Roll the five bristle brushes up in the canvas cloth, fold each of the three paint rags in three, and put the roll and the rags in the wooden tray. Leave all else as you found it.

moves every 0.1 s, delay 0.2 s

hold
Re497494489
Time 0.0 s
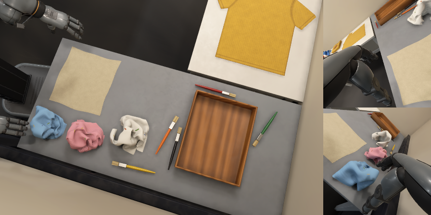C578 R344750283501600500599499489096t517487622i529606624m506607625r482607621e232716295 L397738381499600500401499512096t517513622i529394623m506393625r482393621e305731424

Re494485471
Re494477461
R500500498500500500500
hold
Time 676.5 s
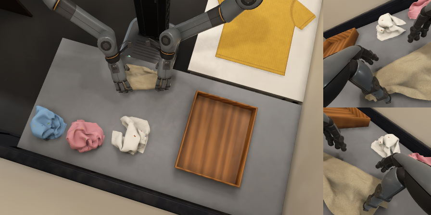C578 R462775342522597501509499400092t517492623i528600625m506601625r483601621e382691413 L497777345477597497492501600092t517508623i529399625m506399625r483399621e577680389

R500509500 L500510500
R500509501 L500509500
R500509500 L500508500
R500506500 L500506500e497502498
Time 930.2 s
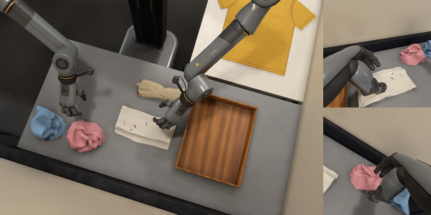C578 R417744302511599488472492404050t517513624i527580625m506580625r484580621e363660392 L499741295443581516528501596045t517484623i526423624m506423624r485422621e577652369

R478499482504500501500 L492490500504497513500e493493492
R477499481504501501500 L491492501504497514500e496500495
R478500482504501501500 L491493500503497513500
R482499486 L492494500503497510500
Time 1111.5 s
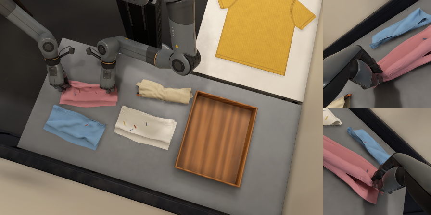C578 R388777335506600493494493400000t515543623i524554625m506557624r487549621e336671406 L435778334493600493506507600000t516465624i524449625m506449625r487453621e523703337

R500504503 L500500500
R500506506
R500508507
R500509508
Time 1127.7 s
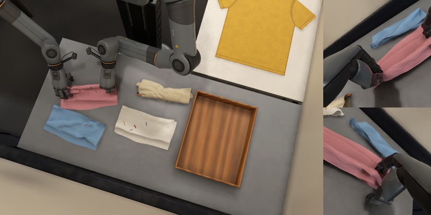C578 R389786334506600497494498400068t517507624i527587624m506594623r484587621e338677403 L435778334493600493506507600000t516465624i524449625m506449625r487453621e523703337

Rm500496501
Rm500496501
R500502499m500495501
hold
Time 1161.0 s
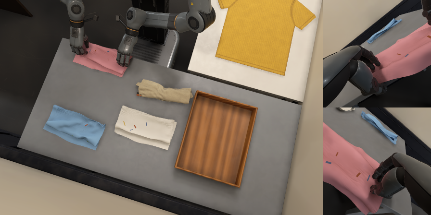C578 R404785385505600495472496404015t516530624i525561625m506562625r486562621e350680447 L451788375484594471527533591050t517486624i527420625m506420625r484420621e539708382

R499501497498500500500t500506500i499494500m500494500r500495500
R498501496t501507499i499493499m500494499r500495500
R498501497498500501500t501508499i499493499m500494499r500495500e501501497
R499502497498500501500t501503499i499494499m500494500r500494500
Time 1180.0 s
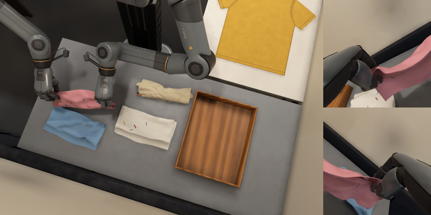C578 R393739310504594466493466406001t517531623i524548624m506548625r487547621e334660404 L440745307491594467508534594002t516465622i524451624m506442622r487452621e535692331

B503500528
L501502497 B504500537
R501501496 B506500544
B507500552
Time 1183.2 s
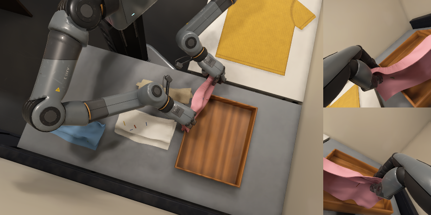C578 R531738290532594487580466450000t518531623i524548624m506548625r487547621e422660279 L557744329525594476421534550002t516465622i524451624m506442622r487452621e580692424

hold
hold
hold
R504500495500499500500 L503500496500499500500
R510500489500498500500 L507500491500498500500
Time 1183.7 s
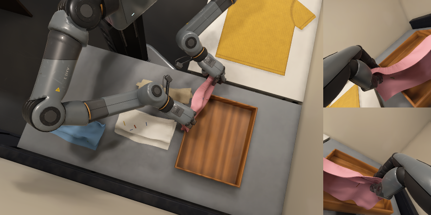C578 R531738290532594487580466450000t518531623i524548624m506548625r487547621e422660279 L556744329525594476421534550002t516465622i524451624m506442622r487452621e580692424

R517500480500497500500 L512500483500497500500
R523500472500495499500 L516500477500495499500
R527500468500494499500e516500496 L519500473499494499500e497500479
R528500467500494500500e519501495 L520500471499494500500e497498478
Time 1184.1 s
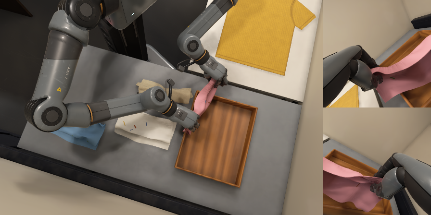C578 R535738285533594488581466453000t518531623i524548624m506548625r487547621e424660279 L559744325526594477419534548002t516465622i524451624m506442622r487452621e579693421

R528499466500495500500e520504496 L521500472499494500500e496499478
R528499467500495499500e519508498 L521499473500494499500
R529500469500495499500e521510499 L521499473500495499500
R529501470500495499500e524512500 L522500474499496499500
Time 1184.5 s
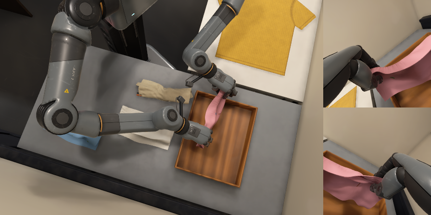C578 R546739273534594491584465459000t518531623i524548624m506548625r487547621e432661277 L567745315528593478416535541002t516465622i524451624m506442622r487452621e578693412

R529502473500496499500 L524502476499496499500
R530501475500497499500 L526502477499497500500
R529502476499498499500 L526502478500498500500
R529502477499498499500 L526502479500498499500
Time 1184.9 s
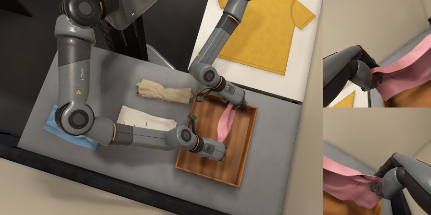C578 R561739258536593494587464466000t518531623i524548624m506548625r487547621e442667277 L578745302531593481413536534002t516465622i524451624m506442622r487452621e575692403

R528503478500498499500 L525502480499498499500e495494482
R526502479500498499500 L523502481499498499500e495494483
R519502484499499500500 L517502486499498499500e495496487
R512501489 L511501491
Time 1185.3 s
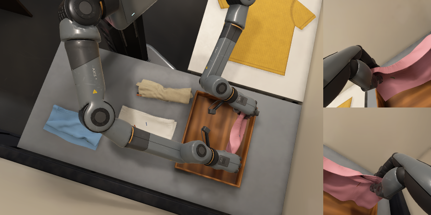C578 R575740248537593495588463470000t518531623i524548624m506548625r487547621e456674280 L590746292532593481412537531002t516465622i524451624m506442622r487452621e573690395

R505500495 L505499496
L500499500500500500500
L499499501
hold
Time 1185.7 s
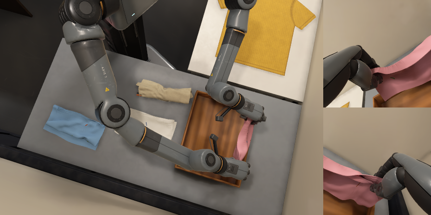C578 R581741243537593495588463471000t518531623i524548624m506548625r487547621e465677284 L596747288533593482412537529002t516465622i524451624m506442622r487452621e571689391

hold
hold
hold
hold
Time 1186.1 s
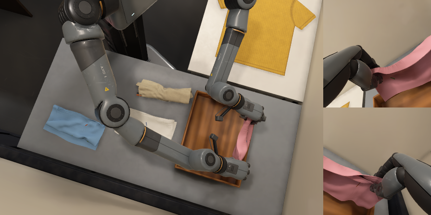C578 R581741243537593495588463471000t518531623i524548624m506548625r487547621e464677284 L595747288533593482412537529002t516465622i524451624m506442622r487452621e571689391

hold
hold
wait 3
R500501500 L500502500
R500508500e500510501 L500508500e500508500
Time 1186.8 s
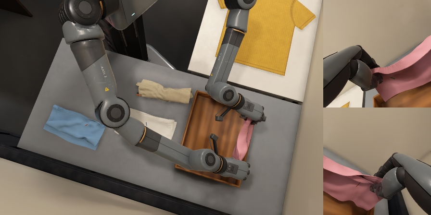C578 R581741243537593495588463471000t518531623i524548624m506548625r487547621e464677284 L595747288533593482412537529002t516465622i524451624m506442622r487452621e571689391

R500516500e500518500 L500516500e500517500
R500523501e500523501 L500522500e500522500
R501523500e500523501 L500523500e499521500
R500520500e500520500 L500520500e500521500
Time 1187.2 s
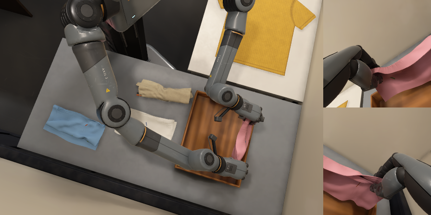C578 R581746243537593495588463471000t518531623i524548624m506548625r487547621e465681284 L595752288533593482412537529002t516465622i524451624m506442622r487452621e571693391

R500513500e499514498 L500512500e501516500
Re499506499 L500504501
L500500501
hold
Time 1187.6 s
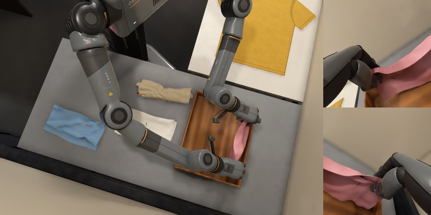C578 R581754243537593495588463471000t518531623i524548624m506548625r487547621e465690284 L595760288533593482412537529002t516465622i524451624m506442622r487452621e571701391

R499500501
hold
hold
hold
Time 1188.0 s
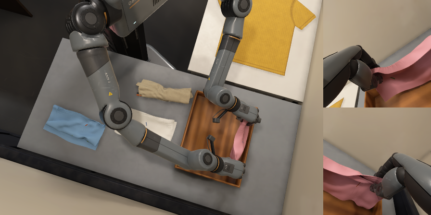C578 R581754243537593495588463471000t518531623i524548624m506548625r487547621e464690284 L595760288533593482412537529002t516465622i524451624m506442622r487452621e571701391

R501502501500499498500 L501502500500500499500
R502504501499499497500 L502504501499500497500
R504508502498500496500 L503507501498500495500
R504509501498500495500 L504509501498500495500
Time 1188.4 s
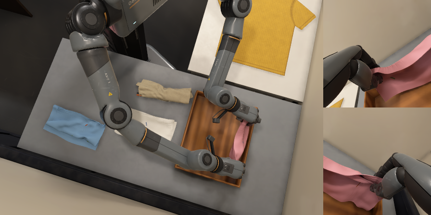C578 R581754243538592495588462471000t518531623i524548624m506548625r487547621e464691284 L596760288534592482412538529002t516465622i524451624m506442622r487452621e571701391

R504511502498499494500 L504510501498500495500
R503511501498500494500 L504509501498500494500
R501511502499501495500 L502508501498499495500
R498508502499500497500 L499508502499500497500
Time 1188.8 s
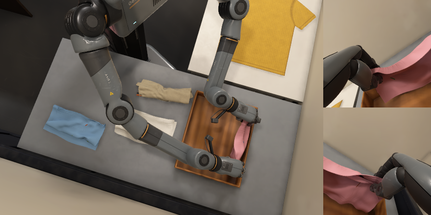C578 R583758243546588493584454473000t518531623i524548624m506548625r487547621e466701290 L598764288541589479416546528002t516465622i524451624m506442622r487452621e569703390

R495507502499500498500 L495507502
R493505502 L493505503500500499500
R492505503 L492505503
R492504503 L492505503
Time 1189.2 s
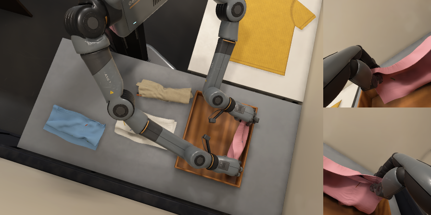C578 R583761244550586491582450473000t518531623i524548624m506548625r487547621e466707295 L597767289545587478418550527002t516465622i524451624m506442622r487452621e567705390

R492506503500500501500 L492505503500500501500
R492506503 L491506503
R492507504 L491507503
R491506503500500501500 L491507503501500501500
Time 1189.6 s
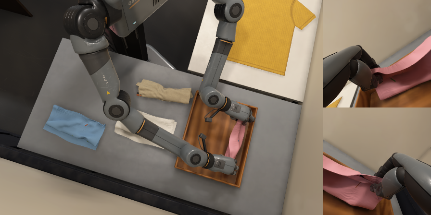C578 R579764245549586491582450473000t518531623i524548624m506548625r487547621e462709296 L593769290545587478418550527002t516465622i524451624m506442622r487452621e566707390

R493505502 L493505502
R495504502 L496503501
L498502501
hold
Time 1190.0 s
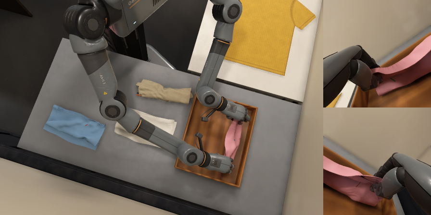C578 R575766246549587491583451473000t518531623i524548624m506548625r487547621e459710296 L590772291544587479417549527002t516465622i524451624m506442622r487452621e565708391

hold
R500500500
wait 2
R498502501501500501500 L499501501
R495504502 L496504502500500501500e500499499
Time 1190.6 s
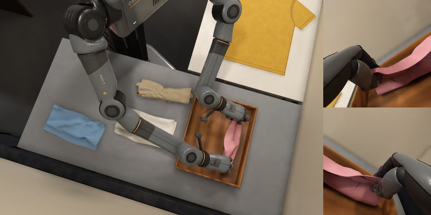C578 R575767246549587491583451473000t518531623i524548624m506548625r487547621e458711296 L590773291544587479417549527002t516465622i524451624m506442622r487452621e564709391

R493507502 L493506502
R491509503500500501500 L491507503500500501500
R490511504500500502500 L491509503501500502500
R490510503 L491509503
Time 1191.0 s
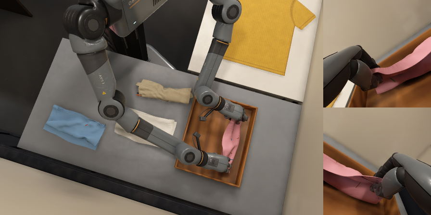C578 R573769247548588492583452473000t518531623i524548624m506548625r487547621e457711296 L588774292543588479417548527002t516465622i524451624m506442622r487452621e564709390

R489510503501500502500 L491508503500500502500
R490510504 L492507503
R490509504501500501500 L493505502501500501500
R490509504501499501500 L493505502501500502500
